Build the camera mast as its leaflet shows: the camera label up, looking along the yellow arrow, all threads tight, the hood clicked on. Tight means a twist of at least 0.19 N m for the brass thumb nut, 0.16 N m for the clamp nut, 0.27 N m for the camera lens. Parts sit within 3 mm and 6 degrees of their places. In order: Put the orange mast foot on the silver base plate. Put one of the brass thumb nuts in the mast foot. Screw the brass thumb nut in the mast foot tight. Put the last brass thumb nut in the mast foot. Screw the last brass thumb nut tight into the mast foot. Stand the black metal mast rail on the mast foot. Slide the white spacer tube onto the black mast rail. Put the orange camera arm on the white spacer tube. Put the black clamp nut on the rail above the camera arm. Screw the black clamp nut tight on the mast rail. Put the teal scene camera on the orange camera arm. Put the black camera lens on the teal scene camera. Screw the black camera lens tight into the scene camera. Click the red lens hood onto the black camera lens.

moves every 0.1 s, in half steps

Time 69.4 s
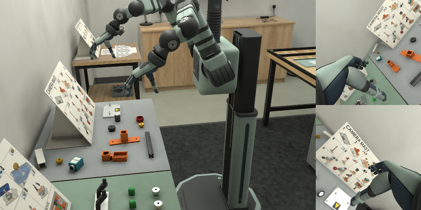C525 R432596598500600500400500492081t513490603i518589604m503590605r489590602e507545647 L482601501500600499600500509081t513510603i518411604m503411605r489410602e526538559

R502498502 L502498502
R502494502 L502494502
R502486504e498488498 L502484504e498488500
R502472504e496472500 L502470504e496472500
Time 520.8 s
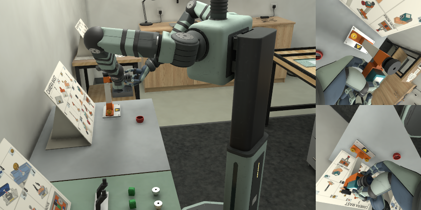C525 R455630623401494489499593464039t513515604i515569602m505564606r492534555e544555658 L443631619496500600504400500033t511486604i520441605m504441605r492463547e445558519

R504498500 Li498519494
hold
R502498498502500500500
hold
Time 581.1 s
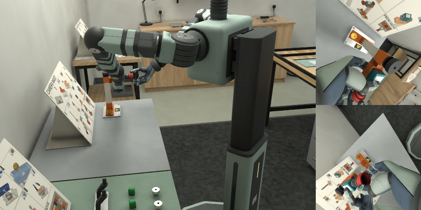C525 R462630624401498487499600499030t513518604i520561605m505559605r491536547e556567666 L443631619495500600504400500033t513486604i521440606m505440605r492463547e445559519

R502498500 L502498500
hold
hold
L504498498
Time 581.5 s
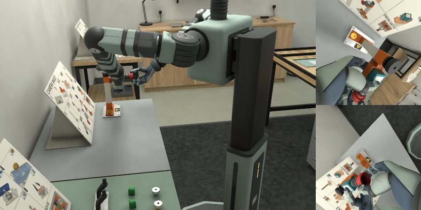C525 R462630624401498487498600499030t513518604i520561605m505559605r491536547e556567666 L443631619495500600504400500033t513486604i521440606m505440605r492463547e445559519

R502498500
hold
hold
R500498500t505537484i497480493m499484494
R498498500t505539483i497479493m499483494
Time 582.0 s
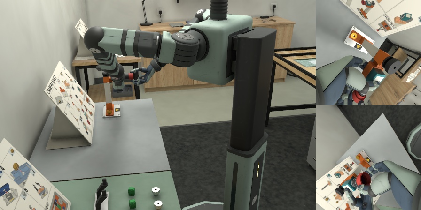C525 R462630624401498487498600499029t513518604i519561605m505559605r491536547e556567666 L443631619496500600504400500033t513486604i521440606m505440605r492463547e445559519

R496498498t505540481i497477492m499481493
R496498498
R494496499
R492496497
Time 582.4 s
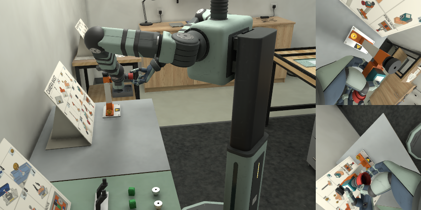C525 R462630624401498487499600499029t513518604i518561605m503558605r491536547e556567665 L443631619495500600504400500033t513486604i521440606m505440605r492463547e445559519

R490498497 Li496521493
R490498499
R490496497
R488496497
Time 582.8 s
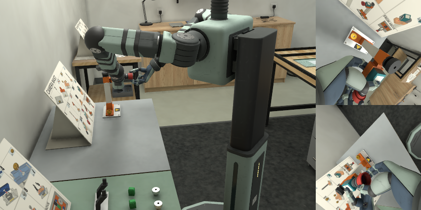C525 R461630624401498487499600499029t514518604i518561605m503558605r491536547e555567665 L443631619495500600504400500033t514486604i520440605m505440605r492463547e445559519

Li498521493
hold
Rt504541481 Lt501466488
hold
hold
R488496497 Lt500466488
R486496498
Rt503541481
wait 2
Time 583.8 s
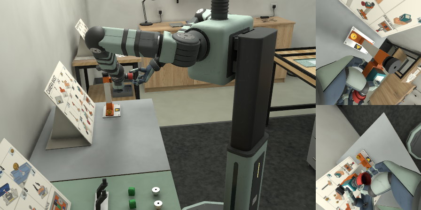C525 R461630624401498487499600499029t513518604i518560605m503558605r491536547e555567665 L443631619495500600504400500033t514486604i520440606m505440605r492463547e445559519

R484496498
R483496496
R484496498t505541481i500478494m501481492
Lt499466488
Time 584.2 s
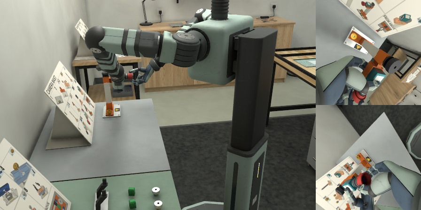C525 R461630624401499486499600498029t513518604i519560605m504558605r491536547e554567665 L443631619495500600504400500033t514485604i520440606m505440605r492463547e445559519

R484496498
hold
hold
R492498499
R498498500
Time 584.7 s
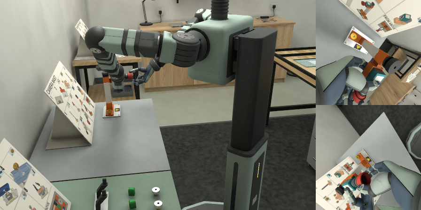C525 R461630624401498487499600498029t514518604i520560605m504558605r491536547e555567665 L443631619495500600504400500033t513486604i520440606m505440605r492463547e445559519

R504500502
R510500501
R512500501
R512498501
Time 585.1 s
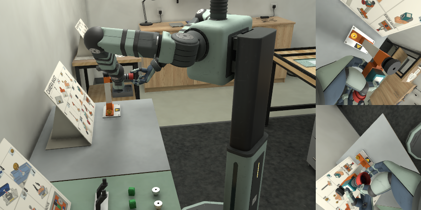C525 R463630624401498487498600498029t514519604i520561606m504558605r491536547e556567666 L443631619496500600503400500033t511485604i520440605m505440605r492463547e445559519

Lm500518493
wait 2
R504500500t503537484i497479493m500481492 Lt502469490i498519494m500516493
R502498500t501518495i499490498m500491497 Lt500485498i499509498m500508498
Rt500499500i501500500m500500501 Lt500501500i499500500m499500500
Ri501501500m500501500 Li500499500
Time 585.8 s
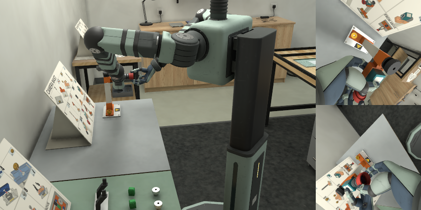C525 R463630624401498487498600499030t514517605i520561606m504559605r491536547e556567666 L443631619496500600503400500034t511487604i520440606m505440606r492463547e445559519

Ri500501500 Li500499500m500499500
Rt500501500i500501500m500501500 Lt500500499
Rt500500499i500502500m500502500 Lt500502500i500499500m501499500
Rt500495499i500505499m500506499r500499501 Lt500505500i500495500m500495500r500501501
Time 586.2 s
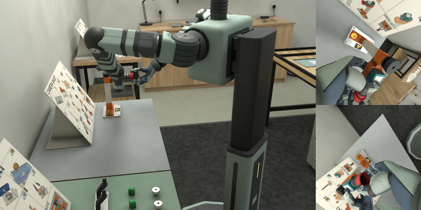C525 R463630624401498487498600499034t514516605i521564606m504561606r491536547e556567666 L443631619496500600504400500038t511488604i520437606m505437606r492463547e445559519

R502500498t499492499i499509499m501509499r500499504 Lt501506500i500491499m500491499r500501504
Rt499491500i499509499m501510499r500499505 Lt501506500i500489499m500488498
Rt499495500i499505500m501506500r500500505 Li500493499m500493499r500501505
Ri500500501m500502500r500499505 Li500498500m500498500r500501504
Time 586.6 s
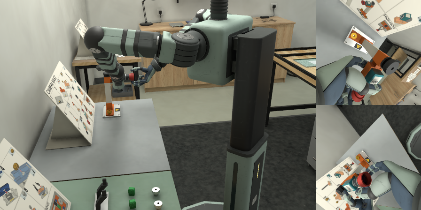C525 R463630624401498487498600499052t513508604i520573605m505571605r492535551e556567666 L443631619496500600504400500055t512494604i520427605m505426605r492465551e445559519

Ri500498500 L502500498r500501504
Ri500498500 Lt500500501r500501503
Rt500500501r500500501
R502498498 L502500498t500499500
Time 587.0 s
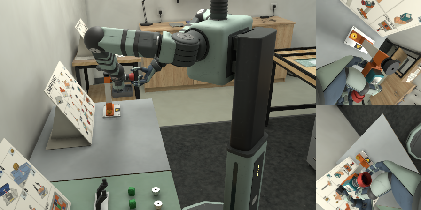C525 R463630624401498487498600499051t513507604i520571605m505571605r492534555e556567666 L443631619496500600504400500055t512495605i520427605m505427605r492466555e445559519

hold
Rt500501500
R514500500 L500496484
R537500504 L501494458
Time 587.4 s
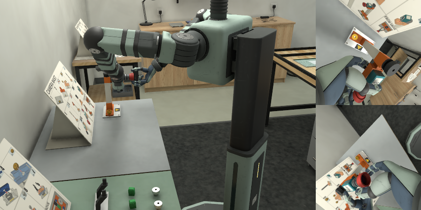C525 R465631624401498487498600499050t513508605i520571605m505571605r492534555e557567666 L443631617496500600504400500054t512494604i520427605m505427605r492466556e445558518

R562496513 L496482436500498502500
R578492527 L489462423
R578486543 L481442426
R570480560 L473424441
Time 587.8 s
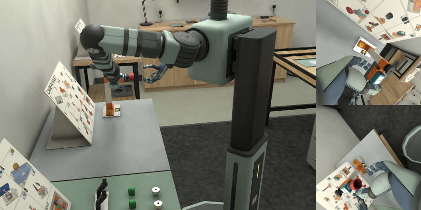C525 R480628632401498487498600499050t513508605i520571605m505571605r492534555e573566670 L440622601495500600504400500054t512494604i520427605m505427605r492466556e447554501

R554480562 L466414454
R540484552 L465412456
R524490529 L469424459
R509496511 L476442467
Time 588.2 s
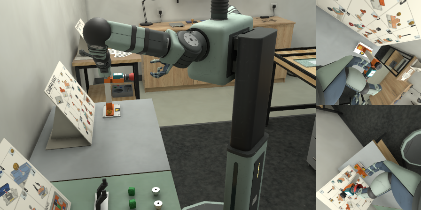C525 R488626641401498487498600499050t513508605i520571605m505571605r492534555e589564671 L433605592495500600504400500054t512494604i520427605m505427605r492466556e453546486

R502498502 L484462480
L493482491
hold
hold
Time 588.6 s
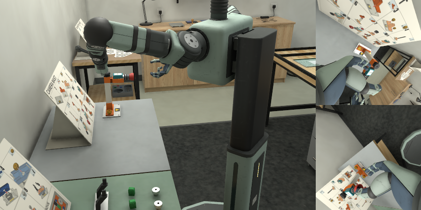C525 R487626641401498487498600499050t513508605i520571605m505571605r492534555e590564671 L431601590495500600504400500054t512494604i520427605m505427605r492466556e455545482

hold
hold
hold
hold
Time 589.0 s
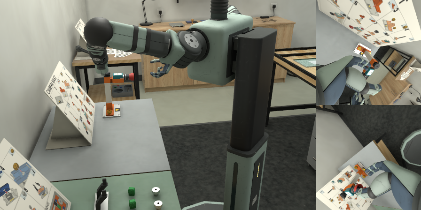C525 R487626641401498487498600499050t513508605i520571605m505571605r492534555e590564671 L431601590495500600504400500054t512494604i520427605m505427605r492466556e455545482

hold
hold
hold
hold
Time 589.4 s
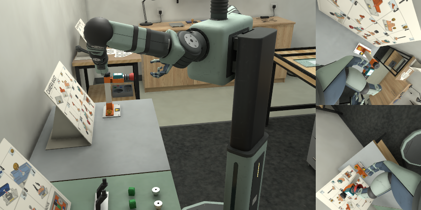C525 R487626641401498487498600499050t513508605i520571605m505571605r492534555e590564671 L431601590495500600504400500054t512494604i520427605m505427605r492466556e455545482

done
